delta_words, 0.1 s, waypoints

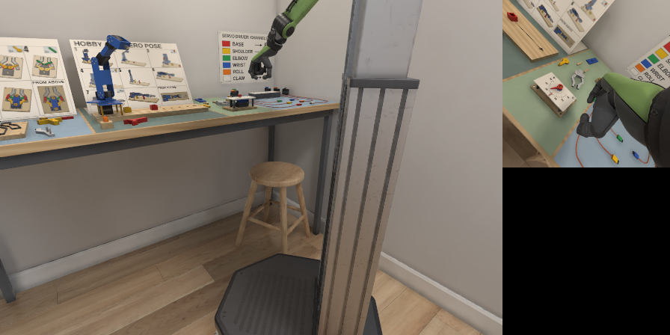R 40 74 1184, 4 100 -2, -78 5 62, 15, tips 17 26 107, 17 68 108, 6 44 74, -10 40 66. Base. Camera 990, 0 37 93, 100 0 0

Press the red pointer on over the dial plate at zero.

R left 1 up 1 cw 1 open 1t499499501i500500499m500500500r500500500 B500500540
